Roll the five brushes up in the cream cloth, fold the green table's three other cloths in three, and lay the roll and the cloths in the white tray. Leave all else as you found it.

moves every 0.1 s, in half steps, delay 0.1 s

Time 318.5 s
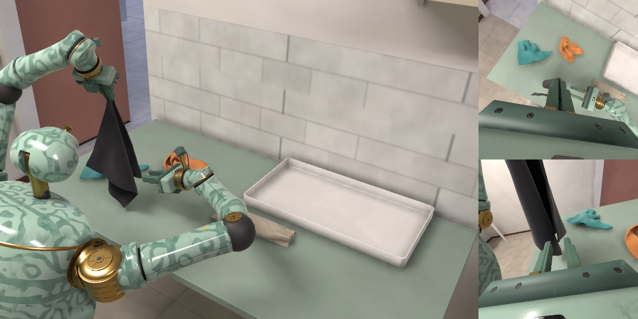C530 R433704578417525549551500586024e502683481 L413640581519582554594500467003e341630571

R468508516
R471508516
R480504510
hold
hold
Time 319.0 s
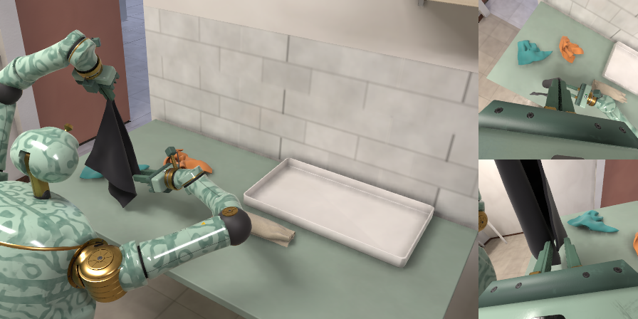C530 R426706582416524549551499586024e500684488 L413640581519582554594500467003e341630571

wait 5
R500498500500500500494
hold
R498500499500500500493
hold
hold
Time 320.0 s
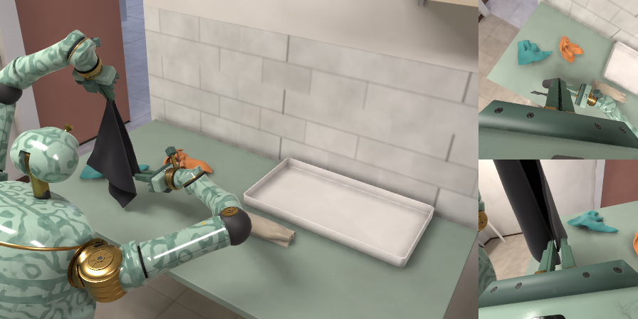C530 R426706582416524549551500586012e500684488 L413640581519582554594500467003e341630571

R498498499500500500496
hold
R498498499500500500497
hold
hold
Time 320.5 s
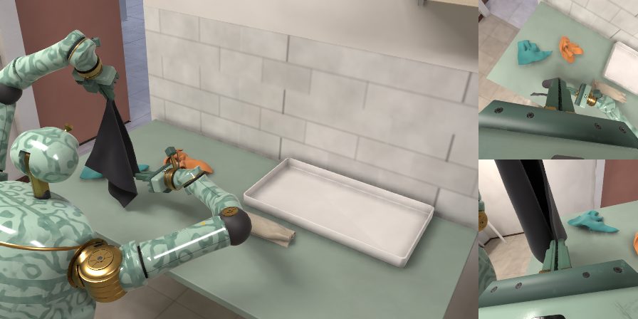C530 R426706582416524549551500586003e500684488 L413640581519582554594500467003e341630571

hold
hold
hold
R506496495498500499500 L497500500500506500500
R514494491496500495500 L496502502500514500500
R521490486494500491500 L496502505500524500500
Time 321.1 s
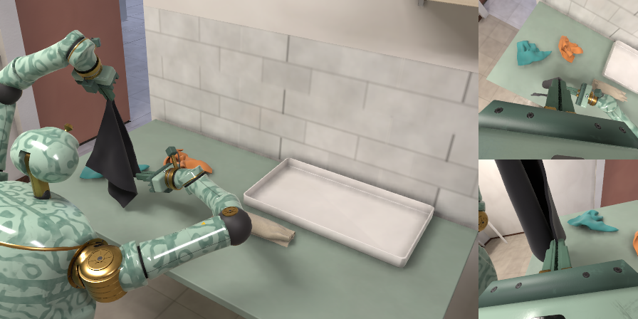C530 R427705581417525549551500586003e500683488 L412640581520582554593501464003e341630572

R525488484491500488500 L498504506500530500500
R528486483491500488500 L498506506500530500500
R529486484492500487500 L498508509500530500500
R529486484491500486500 L497508510500532500500
R528484486491500486500 L497508510500532500500
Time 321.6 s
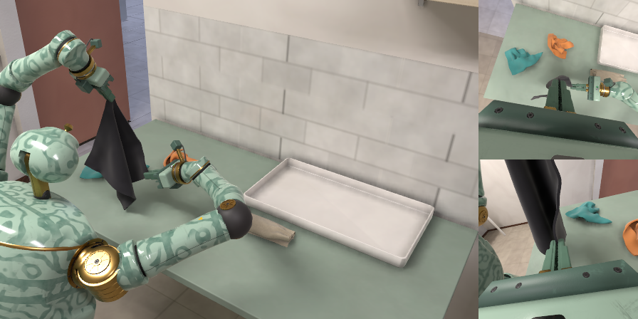C530 R435702577420537547551500586003e500674482 L412642583534582546580501440003e336635579

R525482486491500486500 L498508509500532500500
R528482486491500486500 L500508510500532500500
R528482486492500484500 L497510510498532499500e489532532
R527482488492502484500 L497510510498530499500e489534532
R527482490492502484500 L498510513500530497500
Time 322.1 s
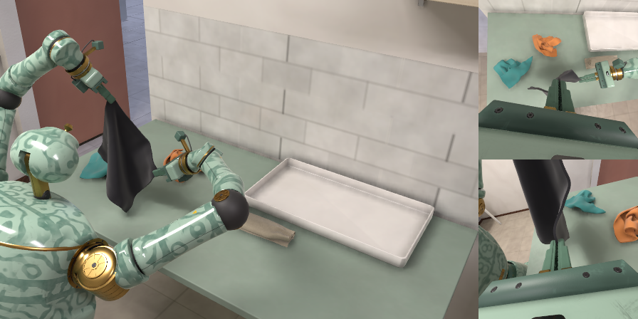C530 R443698574427552544552500586003e497664478 L412645586546582534558500419003e332643588

R528480489490502483500 L498510513500532497500
R530478490492504481500 L499512514500532497500
R530476490493504482500e490480493 L501514516500530497500
R530476490493504482500e496492495 L499514514499530494500
R530476490492504481500e493488500 L501514516499530494500
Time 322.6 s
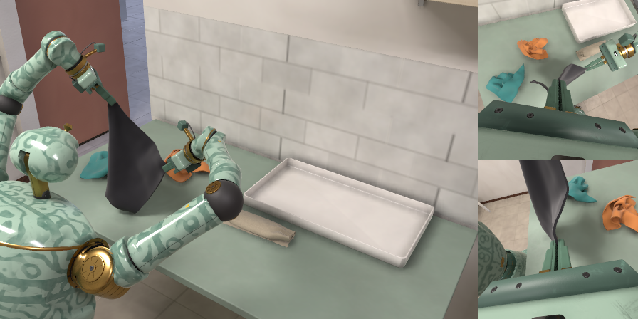C530 R451692571438566542554498584003e494656476 L412648590556581518533499405003e329651595

R529474492493504480500e490484500 L498514519501532496500
R526476495493504480500e489484504 L500514517501532496500
R525476496493504480500e489486512 L501516518502530494500
R524474498491504478500e486484512 L503518520502530494500
R523474500491504478500e485484514 L500518520502530494500
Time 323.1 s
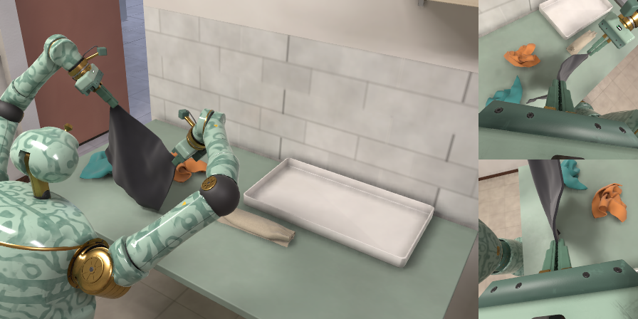C530 R459685570453579539557494582003e492653476 L412653596563578501504499400003e326660600

R522474501491504478500e480480520 L500518520504530495500
R518476503490504477500e474476521 L503520520505530496500
R516476505491504476500e472476524 L503520522506530495500
R516474505491504476500e474480525 L503520522506530492500
R518474503488504476500e472482531 L506522522506530492500
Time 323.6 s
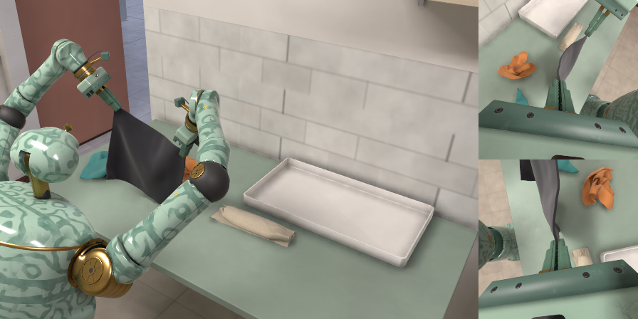C530 R464679571472590533558489581003e486647481 L413658602565575486475504403003e325667603

R516476505488502476500e469482532 L506522522508530493500
R516478505489502474500 L508524523509530492500
R516476505489504474500 L508524523507528490500
R516476505488504476500e464486531 L506524522507526490500
R512482504492502481500 L504518518508522493500
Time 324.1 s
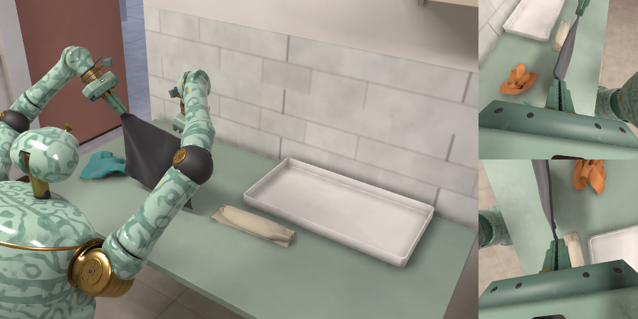C530 R469672572494597523557485580003e477642489 L415665608565571473450513414003e327673605

R508488503495502486500 L505512514506516495500
L502506504
R500496497500500497500
hold
hold
